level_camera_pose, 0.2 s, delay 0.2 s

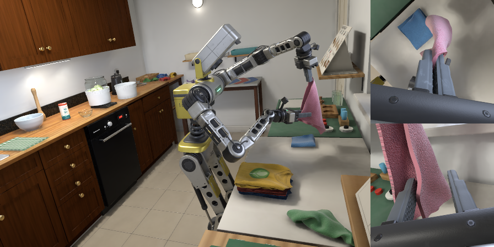R 556 478 1372, 98 10 17, 17 -1 -98, 41. L 584 310 1400, 24 96 17, 27 10 -96, 3. Base. Camera 1501, -4 31 95, 99 14 0
R639620593598510517517499402041 L646577600524596517527510404003 B500500500

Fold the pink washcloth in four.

R637623593598510514514499401041 L646577600524596517527510404000
